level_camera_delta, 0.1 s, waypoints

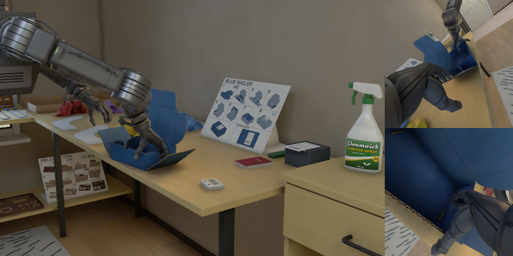R -154 444 1506, -7 94 -34, 76 27 59, 81, tips 11 -19 99, 18 96 100, 8 97 100, -13 93 101, -24 90 84. L -384 362 1788, 23 96 -13, -84 26 47, 56, tips 13 -5 104, 18 -74 105, 3 -74 106, -11 -74 102, -22 -74 92. Base. Camera 478, 0 21 98, 100 0 0

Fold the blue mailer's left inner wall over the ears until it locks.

R500502500499500499500t502500500i500499501m495500501r502500500l500500500 L503525499496500492499t500500500m500500500l500498500 B500500500
